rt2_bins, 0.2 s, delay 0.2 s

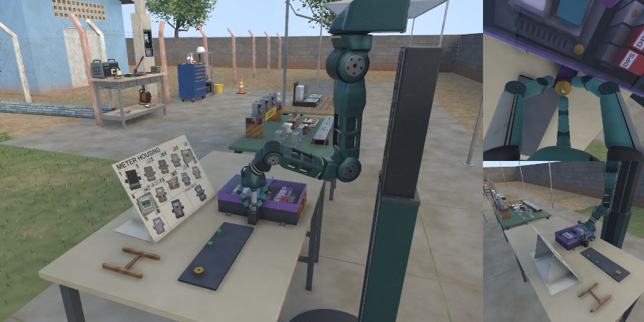R 358 77 77, 5 -11 -99, -99 13 -6, 35, tips 0 -26 153, 21 12 152, -24 14 152. Base. Camera 7 1110 646, 34 -88 -34, -93 -36 0

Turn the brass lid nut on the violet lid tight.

0 128 128 128 128 128 128 240 128 130 124 123 126 123 132 126 122 128 128 128
